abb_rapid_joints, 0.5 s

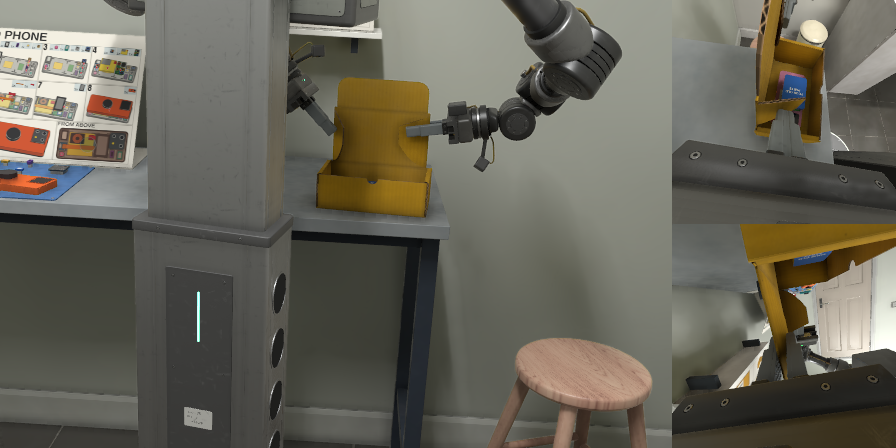R joints 33 44 -51 75 -63 45 3, 440 -202 151, -9 98 -20, -99 -10 -6, 8. L joints 63 25 -102 110 -28 -20 -114, 395 -40 146, 4 -70 -71, -100 -7 0, 0. Torso joints 885. Base. Camera -1236 -452 495, 92 22 -31, 25 -97 5
T_ROB_R: MoveAbsJ [32.7,43.9,-51.1,74.5,-63.0,44.7,3.2], vmax, fine, tool0;
T_ROB_R: g_MoveTo 8.2;
T_ROB_L: MoveAbsJ [62.7,24.9,-101.6,110.2,-27.8,-20.1,-114.3], vmax, fine, tool0;
T_ROB_L: g_MoveTo 0.0;
Set_torso [884.8];
Set_base [0.0,0.0,0.0];

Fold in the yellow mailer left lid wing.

T_ROB_R: MoveAbsJ [21.6,48.8,-47.8,85.5,-49.1,41.8,-16.0], vmax, fine, tool0;
T_ROB_R: g_MoveTo 0.2;
T_ROB_L: MoveAbsJ [58.3,24.5,-103.0,109.9,-24.6,-22.7,-118.5], vmax, fine, tool0;
